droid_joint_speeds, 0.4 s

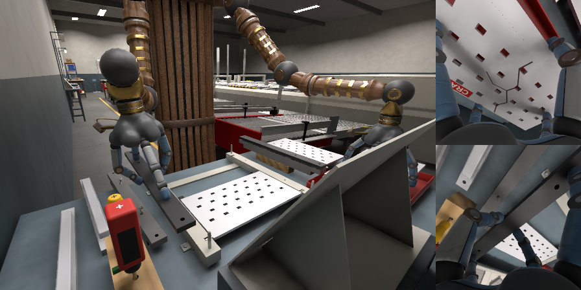R joints 3 12 7 100 5 -113 -109, 603 -295 151, -2 11 -99, -18 98 11, 34, tips 0 -26 178, 134 0 166, 0 27 178, -134 0 167. L joints 24 37 -10 51 3 -88 -5, 751 492 76, -3 5 -100, -98 -19 2, 190, tips 0 104 180, 141 0 161, 0 -105 180, -142 0 161. Torso joints 572. Base. Camera 1144 -321 420, -86 38 -33, 40 92 0

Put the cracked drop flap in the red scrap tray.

[0.00, 0.00, 0.00, 0.00, 0.00, 0.00, 0.00, 0.90, 0.000, 0.000, 0.000, 0.000, 0.000, 0.000, 0.000, 0.000, 0.000, 0.000, 0.000, 0.000, 0.00, 0.01, 0.00, -0.04, 0.00, 0.03, 0.00, 0.11, 0.000, 0.000, 0.000, 0.000, 0.000, 0.000, 0.000, 0.000, 0.000, 0.000, 0.000, 0.000, 0.000, 0.000, 0.000, 0.000]
